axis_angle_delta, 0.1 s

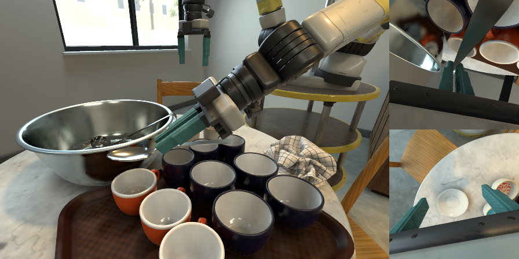R 516 -304 255, 0 0 -100, 0 100 0, 110. L 923 -21 152, 57 -57 -59, 54 80 -25, 7. Camera 1130 233 324, -69 -60 -40, -65 76 1

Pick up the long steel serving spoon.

right position: 0.3 0.3 0.0; rotation: 0.09 -0.79 0.61 0.4
left position: -0.3 0.0 0.3; rotation: 0.48 0.54 -0.69 0.4; gripper: 0.0
